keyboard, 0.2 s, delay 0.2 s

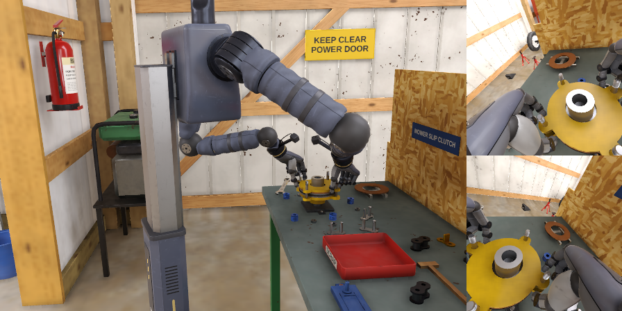R 349 464 1360, -21 96 20, 67 -1 75, 24, tips 15 20 124, 15 74 125, 6 43 74, -10 40 66, -22 39 60. L 239 467 1458, 23 95 -19, -66 1 -75, 24, tips 15 -20 124, 15 -74 125, 6 -44 74, -10 -40 66, -21 -39 60. Base. Camera 553, -1 24 97, 100 3 0

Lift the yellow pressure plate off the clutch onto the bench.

R> x24 thumb 0 0 -1 index 0 -2 -1 ring 0 0 -1 L> x24 thumb 0 1 -2 index 1 2 -2
